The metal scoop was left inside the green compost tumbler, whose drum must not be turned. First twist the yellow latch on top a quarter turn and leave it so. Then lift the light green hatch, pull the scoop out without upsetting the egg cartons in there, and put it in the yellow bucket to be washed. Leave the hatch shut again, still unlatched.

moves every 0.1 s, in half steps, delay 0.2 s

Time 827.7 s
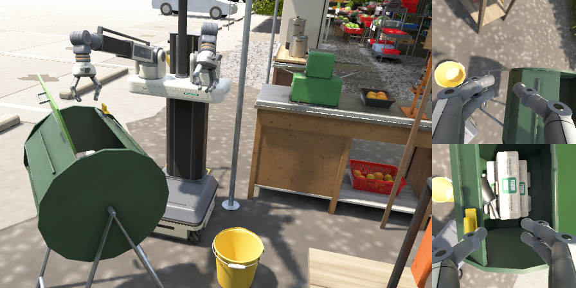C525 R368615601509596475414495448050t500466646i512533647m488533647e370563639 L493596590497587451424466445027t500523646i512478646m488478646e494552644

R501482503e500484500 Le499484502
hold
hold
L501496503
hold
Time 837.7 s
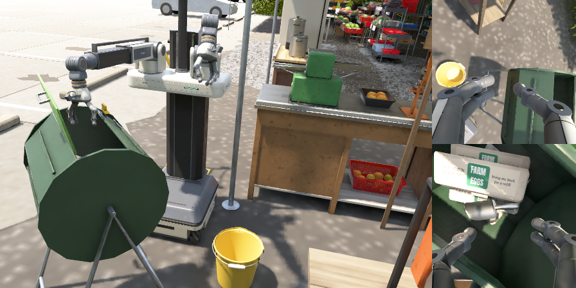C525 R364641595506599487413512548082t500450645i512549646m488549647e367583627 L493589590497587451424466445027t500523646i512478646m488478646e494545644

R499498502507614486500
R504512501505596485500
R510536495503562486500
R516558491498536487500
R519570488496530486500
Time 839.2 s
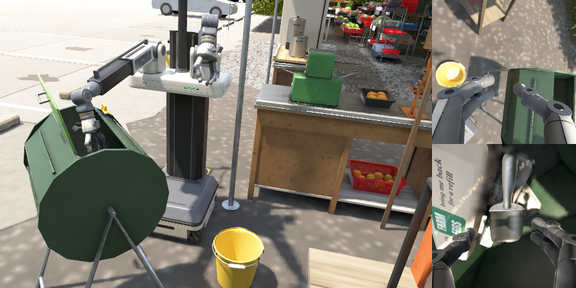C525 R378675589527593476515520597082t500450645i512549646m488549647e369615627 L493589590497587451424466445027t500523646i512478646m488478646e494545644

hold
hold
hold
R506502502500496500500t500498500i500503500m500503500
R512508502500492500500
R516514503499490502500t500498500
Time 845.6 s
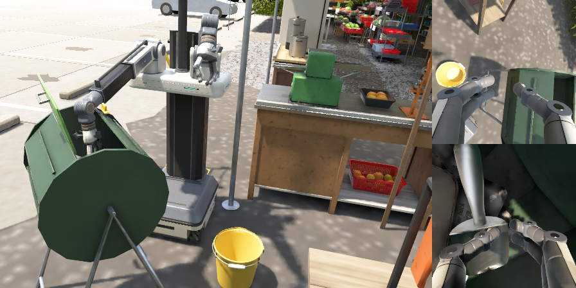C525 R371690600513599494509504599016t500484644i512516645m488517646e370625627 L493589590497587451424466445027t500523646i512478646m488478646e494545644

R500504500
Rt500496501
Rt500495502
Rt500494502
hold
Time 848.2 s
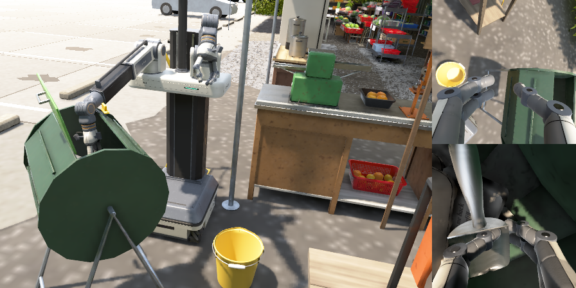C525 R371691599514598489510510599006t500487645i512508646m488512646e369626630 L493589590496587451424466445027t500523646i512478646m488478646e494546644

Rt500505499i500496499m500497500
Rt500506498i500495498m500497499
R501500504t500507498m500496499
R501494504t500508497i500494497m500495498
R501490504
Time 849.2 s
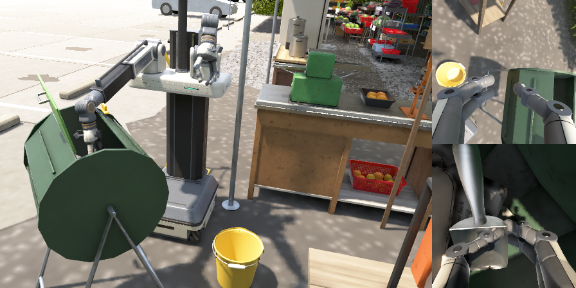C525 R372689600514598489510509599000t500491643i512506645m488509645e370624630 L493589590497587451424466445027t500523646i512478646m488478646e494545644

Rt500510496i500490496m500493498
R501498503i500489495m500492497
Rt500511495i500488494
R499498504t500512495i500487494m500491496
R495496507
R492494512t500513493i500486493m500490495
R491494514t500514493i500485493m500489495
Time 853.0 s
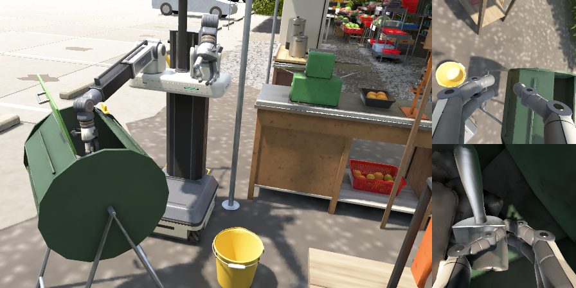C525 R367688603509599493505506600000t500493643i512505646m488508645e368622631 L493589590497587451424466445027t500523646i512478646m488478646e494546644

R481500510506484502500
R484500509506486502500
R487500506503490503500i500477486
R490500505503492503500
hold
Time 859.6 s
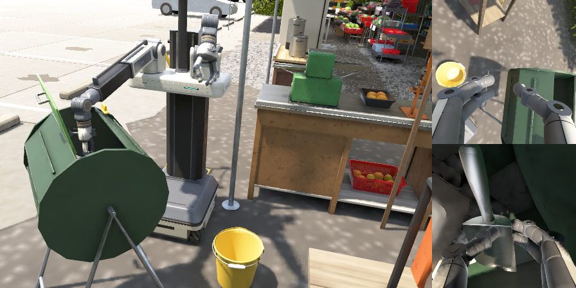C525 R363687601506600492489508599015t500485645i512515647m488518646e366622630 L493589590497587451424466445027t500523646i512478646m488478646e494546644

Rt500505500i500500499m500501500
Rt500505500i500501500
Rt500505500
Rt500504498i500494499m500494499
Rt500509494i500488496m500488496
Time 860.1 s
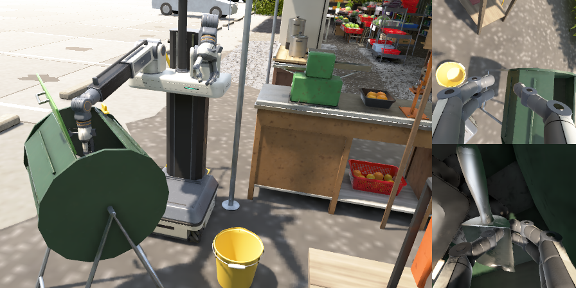C525 R363687601506600492489508599006t500492646i512514647m488517647e366622630 L493589590497587451424466445027t500523646i512478646m488478646e494546644

Rt500515491i500483493m500483494
Rt500515491i500484493m500485494
R501498503t500515491
R501498504t500515491
R500498506
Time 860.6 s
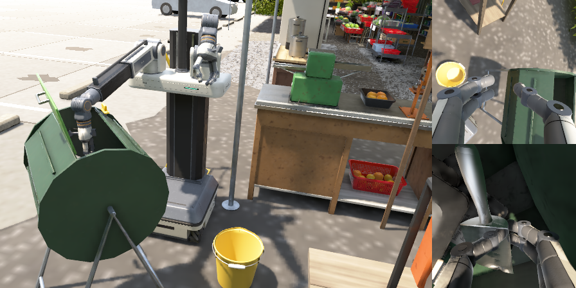C525 R363687601506600492489508599000t500496643i512509646m488512646e366622630 L493589590497587451424466445027t500523646i512478646m488478646e494546644

R499496508
R499496508
R499496508
R499496508
R499498508
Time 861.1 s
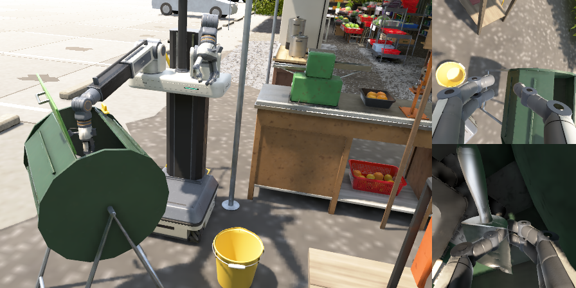C525 R363688603506600492489508599000t500496643i512509646m488512645e366622631 L493589590497587451424466445027t500523646i512478646m488478646e494545644

R499498508
R499498508
R499498508
R499498508
R499498508
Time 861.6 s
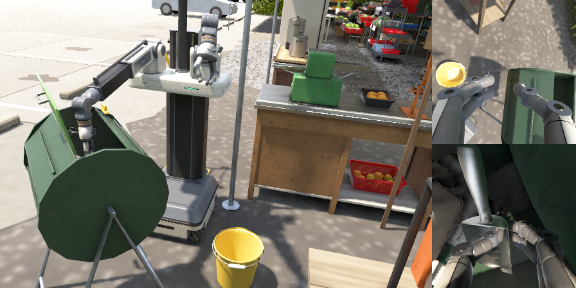C525 R362688604506600492489508599000t500496643i512509646m488511645e366622633 L493589590497587451424466445027t500523646i512478646m488478646e494546644

R499498508
R499498508
hold
hold
hold
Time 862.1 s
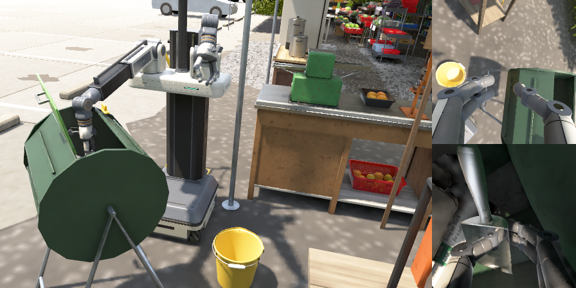C525 R362688606506600492489508599000t500496643i512509646m488511645e366622634 L493589590497587451424466445027t500523646i512478646m488478646e494545644

hold
R503494499500502500500
R503492497502504501500
R504492495503504499500
R505492493503504499500
R505492493
R504492495500504500500
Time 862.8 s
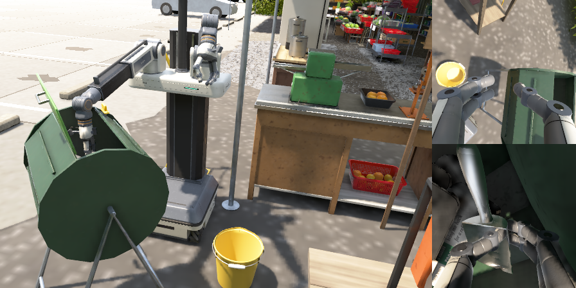C525 R363687605506600493491507599000t500496643i512509646m488511645e366622633 L493589590497587451424466445027t500523646i512478646m488478646e494546644

R503494497500504500500
R501496496
hold
hold
hold
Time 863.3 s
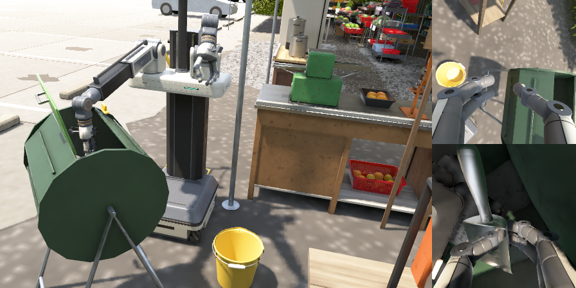C525 R363687603506600494494506600000t500496643i512509646m488511645e367621631 L493589590497587451424466445027t500523646i512478646m488478646e494546644

R501494503t500523486i500478489m500480491
R501490503t500526482i500475486m500477488
R501488503
R501488503t500527481
R501490503
hold
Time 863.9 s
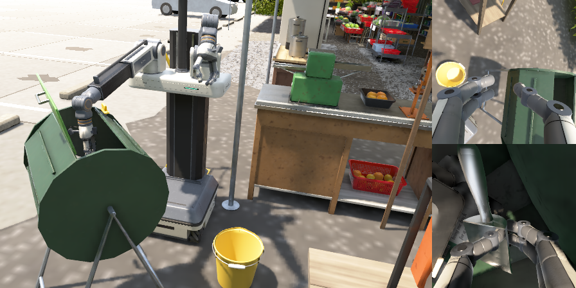C525 R364686603506600494494507600000t500496643i512509646m488511645e367620631 L493589590497587451424466445027t500523646i512478646m488478646e494545644

hold
hold
R501484504502500501500 L513496507
R502472505504500499500 L524496509499498497500
R502462505 L538496513498496495500
R501460504503500499500 L545498516498496493500
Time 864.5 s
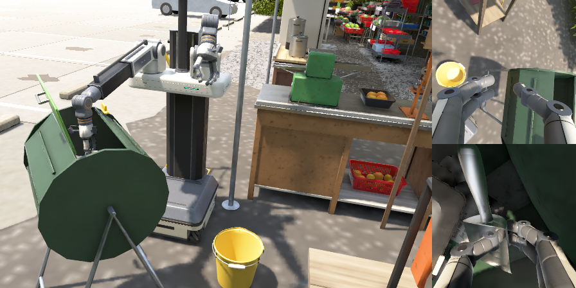C525 R364684604506600494494506600000t500496643i512509646m488511645e367619631 L493589590497587451424466445027t500523646i512478646m488478646e495545644

R501456504503498499500 L549496517498496493500
R499456502504496499500 L550496516498496493500
R500458500 L545496516498496493500
R501458498502496501500 L543498515500496494500
R500462500502494501500 L537498515499498496500
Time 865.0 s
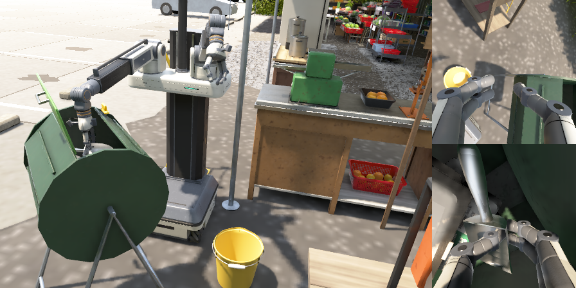C525 R364675604507600498493503600000t500496643i512509646m488511645e367611630 L505589594503586449424469443027t500523646i512478646m488478646e501546648

R500468500 L531498513499498496500
R499480502 L518498509
R499492502
hold
hold
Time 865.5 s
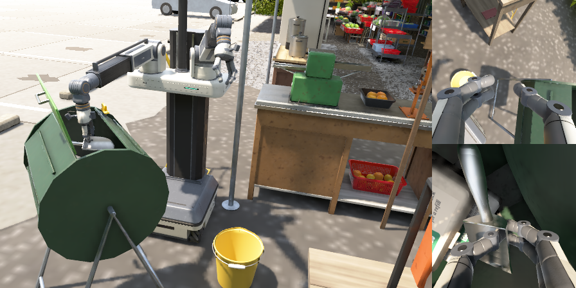C525 R364667604506600499490501599000t500496643i512509646m488511645e367604628 L513589596507586449424472442027t500523646i512478646m488478646e506546650

R501494498498492499500 L522498510499498497500
R500492494496484501500 L545498518498496493500
R502490488495476502500 L568498529497494490500
R501490485492470504500 L581498535498494489500
R500488481492466504500 L594500540498492489500
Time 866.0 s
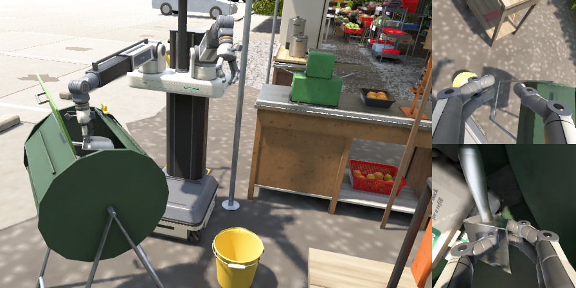C525 R364666603506600498482503598000t500496643i512509646m488511645e367604627 L520589598511585449424474441027t500523646i512478646m488478646e510547653

R500486481490462505500 L597502543496492486500
R500486481490462505500 L600504546496492486500
R500486481490462505500 L599506550496492486500
R500486481492462504500 L596506551496492486500
R500488481492462504500 L596508553496492486500
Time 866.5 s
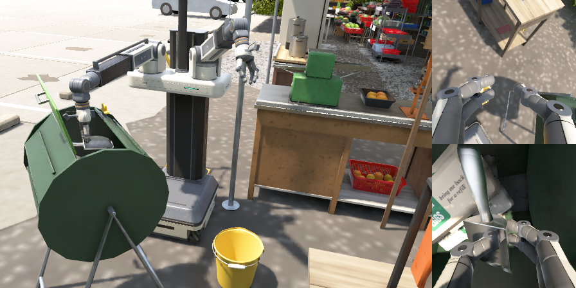C525 R364664598504600493455508589000t500496643i512509646m488511645e368602626 L542590607522582447425480437027t500523646i512478646m488478646e521550661

R500488483492462506500 L594508557498490487500
R499486485492462506500 L592510558498490487500
R500484489494460506500 L585510558498492487500
R497484490495460507500 L580510556498494487500
R498484493497462509500 L570510553498494489500
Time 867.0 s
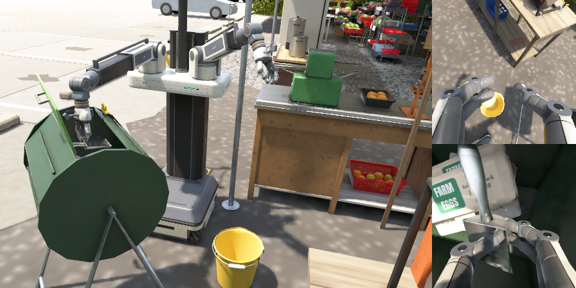C525 R364661592502599487425510566000t500496643i512509646m488511645e369600624 L569593622536577448428487432027t500523646i512478646m488478646e536556675

R496484494497462509500 L563510550497492490500
R498484495497462509500t500526482i500475486 L553508547497494490500
R496484494497462508500 L545508541499494491500
R496484492497462508500 L535506534498496493500
R496484494497462509500 L529504527499496496500
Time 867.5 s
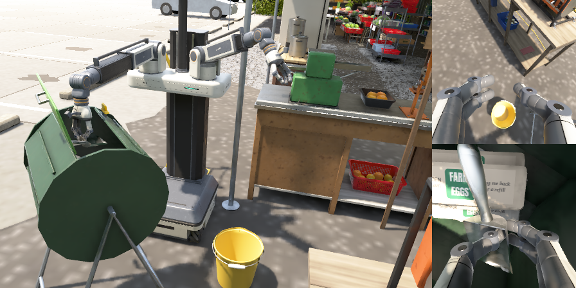C525 R363659590499599485408505539000t500496643i512509646m488511645e370598624 L585596633544573448431491428027t500523646i512478646m488478646e543560683

R498484495497462509500 L515502516
R498486495497462509500 L506500506
R496486494497462508500
R496482494497462508500 L499496502
R496468494497462509500
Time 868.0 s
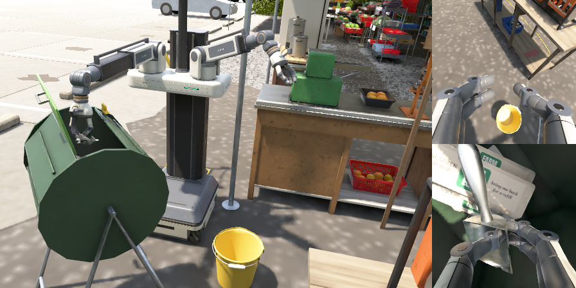C525 R362655588497598482400497502000t500496643i512509646m488511645e371595623 L591597638548571449432493427027t500523646i512478646m488478646e545562687

R496452494496464511500
R499422496494474511500
R501398496495484509500
R503382499495490509500
R503380499495494509500
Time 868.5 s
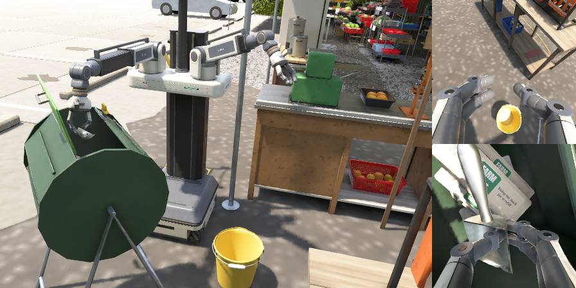C525 R361646586494597478404488475000t500496643i512508646m488511645e371587624 L591597638548571449432493427027t500523646i512478646m488478646e545562687

R504382499495494507500
R509384499495494507500
R524388504494494506500
R545398512492492504500
R572426524493490502500
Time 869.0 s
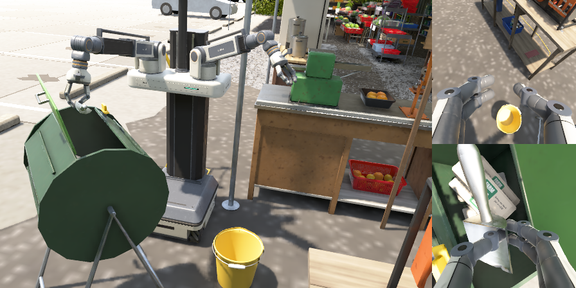C525 R363616585489596473407480469000t500496643i512508646m488511645e375563626 L591597638548571449432493427027t500523646i512478646m488478646e545562687

R593454531494488498500
R604478535495488496500
R608492536496490494500
R610500537496490494500
R610500537496490494500
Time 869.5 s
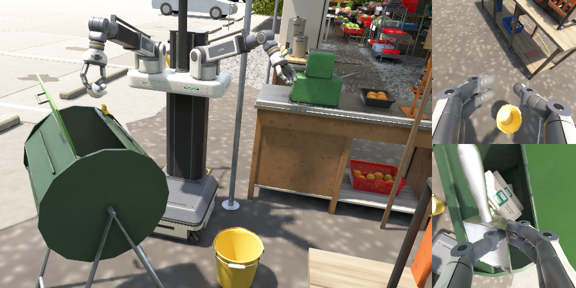C525 R382600591491594466410478462000t500496643i512508646m488511645e390550635 L591597638548571449432493427027t500523646i512478646m488478646e545562687

R609500535496490492500
R609502533498490493500
R609504533498488493500
R610504531496488494500
R611506529494488494500
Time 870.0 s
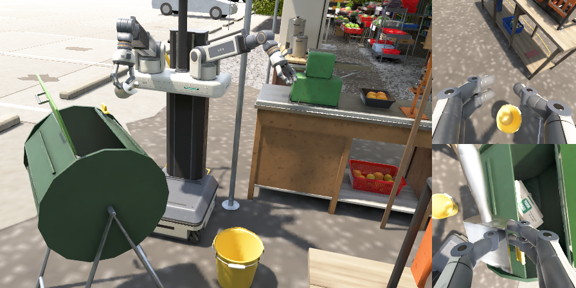C525 R410601599499593463413481455000t500496643i512508646m488511645e410552645 L591597638548571449432493427027t500523646i512478646m488478646e545562687

R611508527496490494500
R610510526496490492500
R608512524496488492500
R609514522496488492500
R612514521496488494500
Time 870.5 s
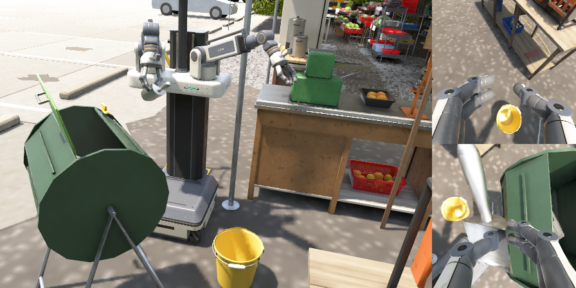C525 R439603606507591459417483448000t500496643i512508646m488511645e430555654 L591597638548571449432493427027t500523646i512478646m488478646e545562687

R612516519496488494500
R611516516494488492500
R609518516494488492500
R609518516496488492500
R609520516496488492500
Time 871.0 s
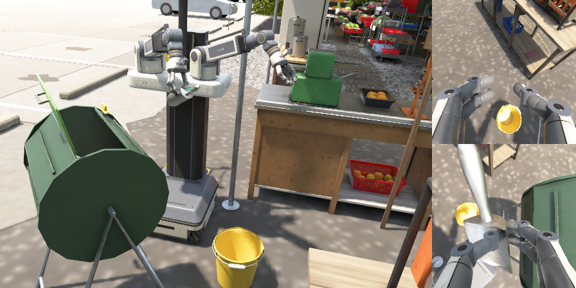C525 R469608610516589457422485440000t500496643i512508646m488511645e450560658 L591597638548571449432493427027t500523646i512478646m488478646e545562687

R609520516494488492500
R609518516494488494500
R609518516496490494500
R609518516496490492500
R609518516494488492500
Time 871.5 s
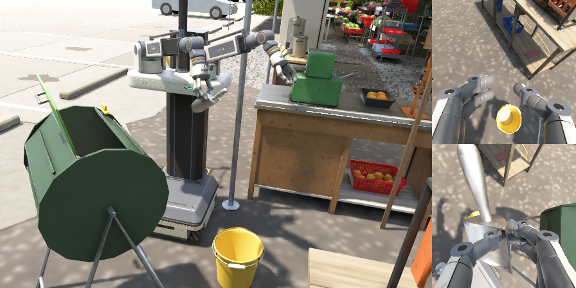C525 R498613613526586456428487432000t500496643i512508646m488511645e469566661 L591597638548571449432493427027t500523646i512478646m488478646e545562687

R607520515494488494500
R607518515496488494500
R602518513496488492500t500526483i500474485
R593516512496490492500
R583512512496492494500
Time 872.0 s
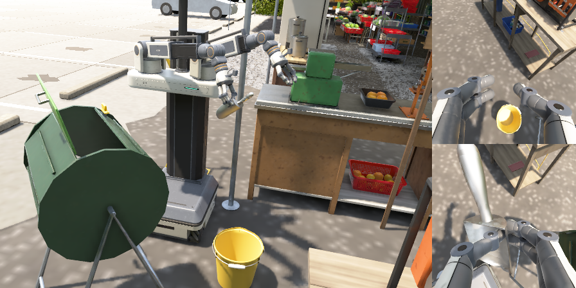C525 R529619617535582456435487425000t500496643i512508646m488511645e494574663 L591597638548571449432493427027t500523646i512478646m488478646e545562687

R574510512496492494500
R562508510498492495500
R550508507497494497500
R530504506499496497500
hold
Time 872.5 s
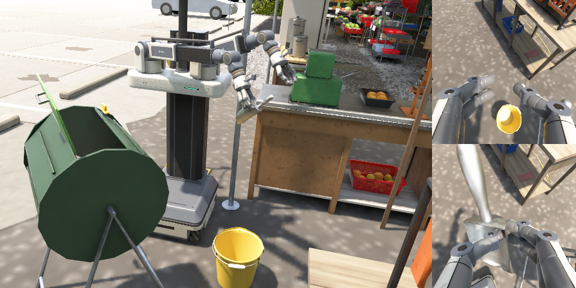C525 R550623619542580456440488421000t500496643i512508646m488511645e508578664 L591597638548571449432493427027t500523646i512478646m488478646e545562687

hold
hold
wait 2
R496496501
L495496502
hold
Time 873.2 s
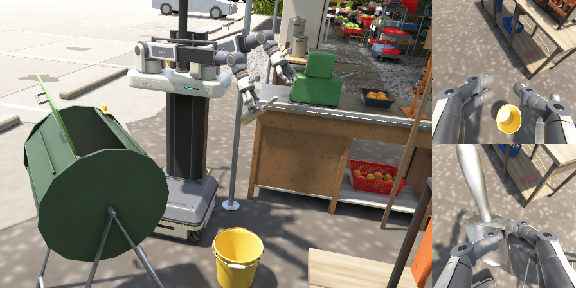C525 R552624619543579456441488420000t500496643i512508646m488511645e508578664 L591597638548571449432493427027t500523646i512478646m488478646e545562687

hold
R497496501
hold
R497498501 L499498502
R497502501e502506501 L497504501e500508500
R499510502 L497510501
R499516502e502520501 L497516501e500520500
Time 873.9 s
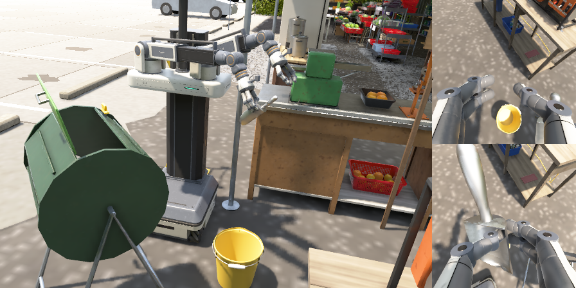C525 R552624619543579456441488420000t500496643i512508646m488511645e508578664 L591597638548571449432493427027t500523646i512478646m488478646e545562687

R499520502e502524501 L499522502e502526501
R497530503e500534500 L499532502e499536502
R497534501e500538500 L497534501e500538500
R497544501e500546500 L497542501e497546501
R497548501e500550500 L497548501e499552502
